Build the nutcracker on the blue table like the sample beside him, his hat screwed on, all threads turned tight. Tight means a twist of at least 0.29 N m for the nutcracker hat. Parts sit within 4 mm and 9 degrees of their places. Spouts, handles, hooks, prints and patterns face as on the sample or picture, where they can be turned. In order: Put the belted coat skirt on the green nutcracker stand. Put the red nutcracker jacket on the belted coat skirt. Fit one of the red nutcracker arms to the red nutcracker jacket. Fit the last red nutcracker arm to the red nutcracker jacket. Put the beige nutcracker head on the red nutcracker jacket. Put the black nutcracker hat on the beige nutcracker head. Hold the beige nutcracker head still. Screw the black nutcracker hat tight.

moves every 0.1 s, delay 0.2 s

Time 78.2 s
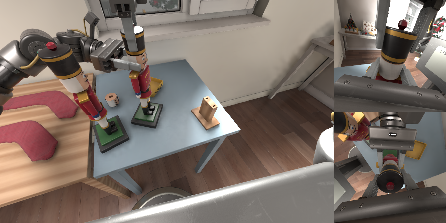C551 R481543341500600500513500599056e534478296 L486555340597511480480500402051e381564299

R500500500500556500500e498504506
R500500500500556500500e500500502
R500500500500555500500e501499499
R499500500500556500500e501500499
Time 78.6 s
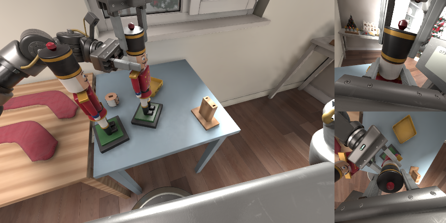C551 R481543341500600500581500558056e533480299 L486556340597511480480500402051e381564298

R499500500500555500500e501500500
R499500500501555500500e501500501
R499500500501556500500e500501501
R499500500500556500500e500501500
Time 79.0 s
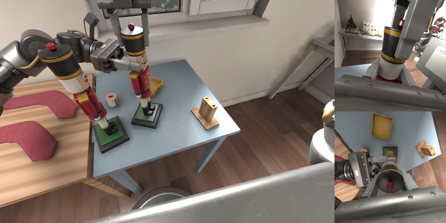C551 R481543341500600500600500491056e533480298 L486556340597511480480500402051e381564298

R499500500501557500500e500500500
R499500500501556500500e501499499
R499500500501556500500e500499499
R499500500501556500500e500500499
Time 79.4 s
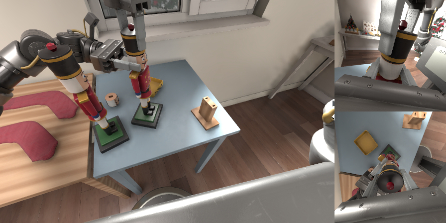C551 R481543341500600500561500421056e533480299 L486556340597511480480500402051e381564298

R499500500501556500500e499500499
R499500500501556500500e499499500
R499500501501555500500e499500500
R499500501501555500500e498500500
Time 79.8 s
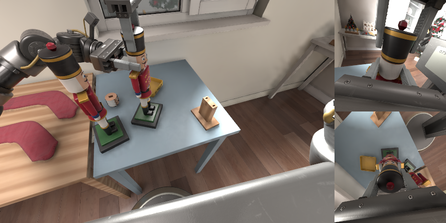C551 R481543341500600500484500401056e533480299 L486555340597511480480500402051e381564298

R499500501501548499510e498501500
R499500501501510499506
R499500501500468500500
R499500500500446499500
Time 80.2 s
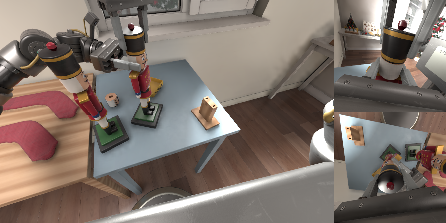C551 R481543341500600500420500441056e533480299 L486556340597511480480500402051e381564299

R500500500500442500500
R500500499500443500500
R501500500500444500500e505491487
R500500500500443500500
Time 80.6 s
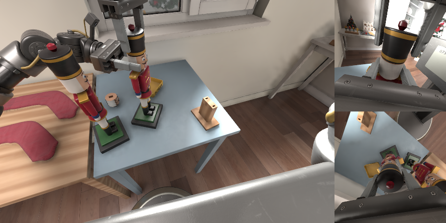C551 R481544341500600500469500405062e534478296 L486556340597511480480500402051e381564298

R500499499500443500500e502497495
R500500500500443501500
R500500501500443500500e501501502
R500500500500443500500
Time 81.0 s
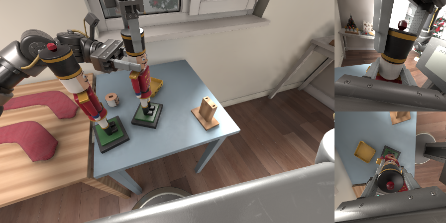C551 R481544341501600500550500413062e535475292 L486556340597511480480500402051e381564299

R499500499500443500500e500501501
R500499499500443500500
R500499500500443500500e500501500
R500500500500443500500
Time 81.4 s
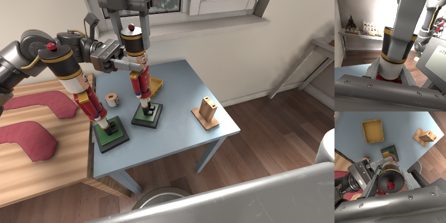C551 R481544341500600500598500479062e535475292 L486556340597511480480500402051e381564298

R500500500500443500500e501500501
R501500500500443500500e500501503
R500500500500442500500
R500500500499442500500e500500500
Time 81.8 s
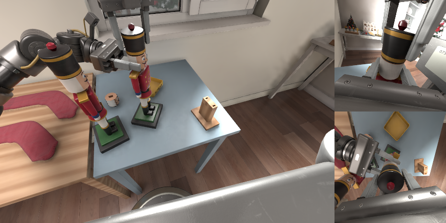C551 R481544341500600500582500558062e535475291 L486556340597511480480500402051e381564298

R500499500500443500500e499500501
R499500500500443500500e500501501
R500500500500443500500e500500499
R500500500500442500500e500500500
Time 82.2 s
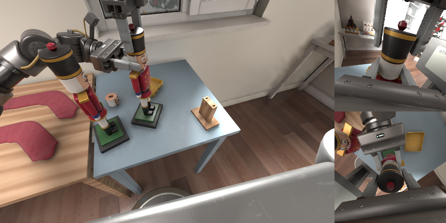C551 R481544341500600500511500599062e535475292 L486556340597511480480500402051e381564299

R500500500500446500500e500500501
R500500500500466500500
R500500500500488500500
hold
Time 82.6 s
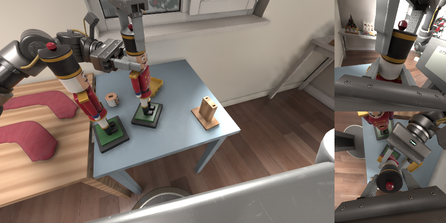C551 R481544341500600500435500576062e535475292 L486556340597511480480500402051e381564298

hold
R500500500500523500489
R500500500500546500500
R500500500500557500500
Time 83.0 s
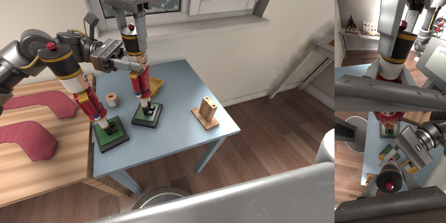C551 R481544341500600500429500570062e535475292 L486556340597511480480500402051e381564298

R499500500500558500500
R499500500500558500500
R499500500500558500495
R499500500500558500500
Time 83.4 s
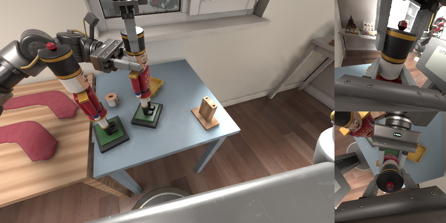C551 R481544341500600500491500600056e535477295 L486556340597511480480500402051e381564298

R499500500500558500500e497504505
R499500500500558500500e499501501
R499500500500557500500e500499499
R499500500500557500500e500499499
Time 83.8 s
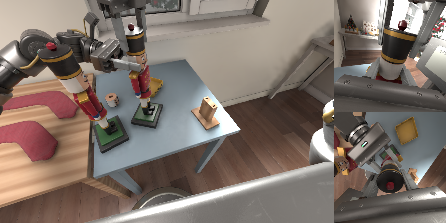C551 R481544341500600500569500573056e533480299 L486556340597511480480500402051e381564298

R499500500500557500500e500500500
R499500501501557500500e500501500
R499500501501557500500e500501500
R499500501501557500500e500501500
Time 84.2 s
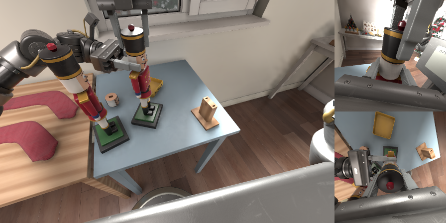C551 R481544341500600500599500487056e533480299 L486556340597511480480500402051e381564298

R499500501501557500500e500500499
R500500501501557500500e500499499
R500500500501557500500e500500500
R500500500501557500500e500500500
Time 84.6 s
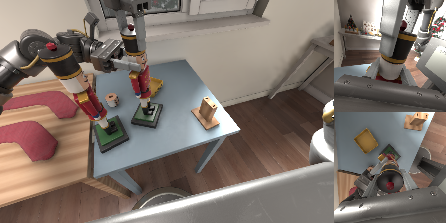C551 R481544341500600500565500424056e533480299 L486556340597511480480500402051e381564298

R500500500501558500500e499499500
R500500500501557500500e499499501
R500500500501557500500e499498499
R500500500501557500500e499499500
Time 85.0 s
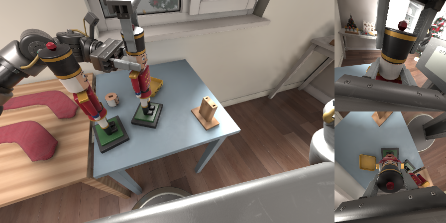C551 R481544341500600500487500401056e533480299 L486555340597511480480500402051e381564298

R500500500501550499510e499500499
R500500500501511499507
R500500500500469499500
R499500500500446500500e502491486
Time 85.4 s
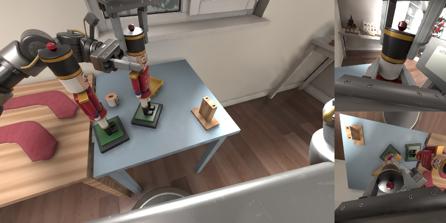C551 R481544341500600500418500442056e534480299 L486556340597511480480500402051e381564298

R500500500500443500500
R501499499500442500500
R500499500500443500500
R500500500500443500500e502496495
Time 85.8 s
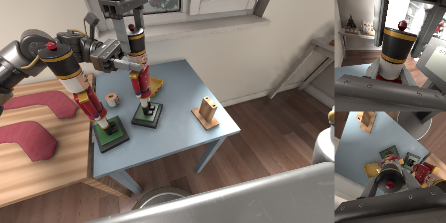C551 R481544341500600500469500405063e534477295 L486556340597511480480500402051e381564298

R500500500500444500500e502499499
R500500500500443500500e502500500
R500500500500443500500e501500500
R500500500500443500500
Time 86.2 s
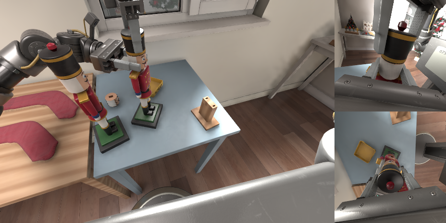C551 R481544341501600500559500419063e535476292 L486556340597511480480500402051e381564298

R500500500500443500500e501499500
R500499500500443500500e501501502
R500499500500443500500e501501502
R500500500500443500500
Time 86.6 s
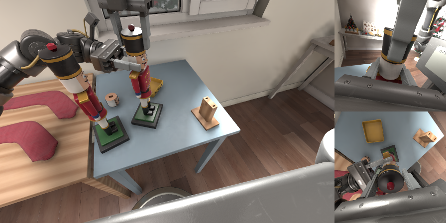C551 R481544341501600500598499480063e535475292 L486556340597511480480500402051e381564298

R500500500499443500500e501500499
R500500499499443500500e500501501
R500500500500443500500e500501501
R500500500500442500500
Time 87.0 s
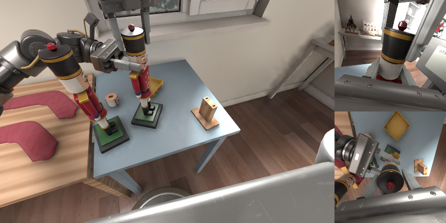C551 R481544341500600500575500567063e535475292 L486556340597511480480500402051e381564299

R500500500500443500500e500499499
R500499500500443500500e500501502
R500500500500443500500e501501503
R500500500500443500500
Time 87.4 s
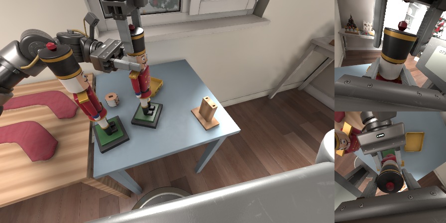C551 R481544341500600500500500600063e535475292 L486556340597511480480500402051e381564299

R500500500499447500500e500500499
R500499499500466500500
R500500500500487500500
hold
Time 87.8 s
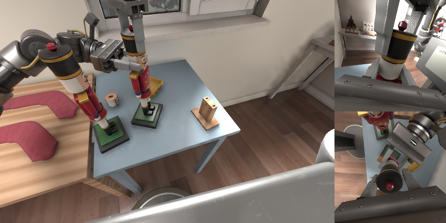C551 R481544341500600500435500576063e535475292 L486556340597511480480500402051e381564298

hold
R500500500500523500489
R500500500500546500500
R500500500500556500500
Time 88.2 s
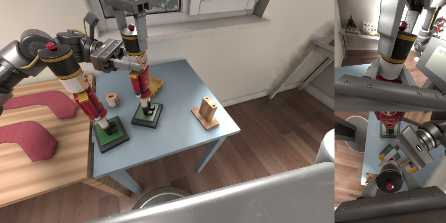C551 R481544341500600500426500568063e535475292 L486556340597511480480500402051e381564298

R499500500500558500500
R499500500500558500500
R499500500500557500495 L500500500
R499500500500558500500
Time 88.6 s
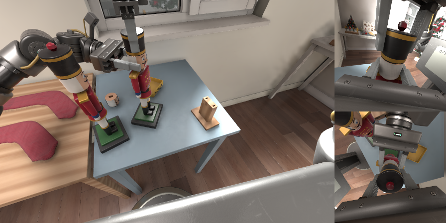C551 R481544341500600500491500600056e535477295 L486556340597511480480500402051e381564298

R499500500501557500500e498505506
R499500500501557500500e499501502
R499500501501557500500e499500500
R499500501501557500500e499500500
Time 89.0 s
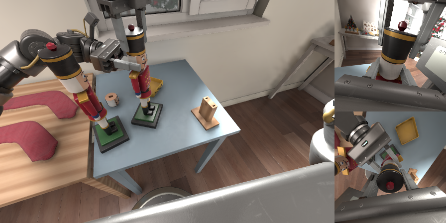C551 R481544341500600500575500566056e533480299 L486556340597511480480500402051e381564298

R499500501501557500500e499500499
R500500501500557500500e499499498
R500500501500558500500e499499498
R500500501500558500500e499500500
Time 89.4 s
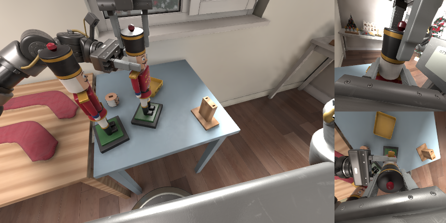C551 R481544341500600500599500489056e534480299 L486556340597511480480500402051e381564299

R500500500500557500500e498500500
R500500500500557500500e498500500
R500500500500557500500e498500500
R500500500500557500500e498500501
